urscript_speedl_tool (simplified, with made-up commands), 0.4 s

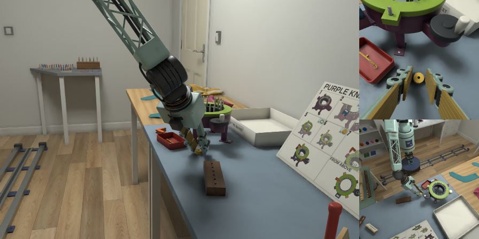R 74 384 1004, 31 79 53, 86 0 -51, 33. Camera 1177, 1 28 96, 100 -2 0

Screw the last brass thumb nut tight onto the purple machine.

speedl(in_tool([-0.004, -0.001, 0.005, 0.00, 0.00, 0.00]), a=5)
rq_move(207)
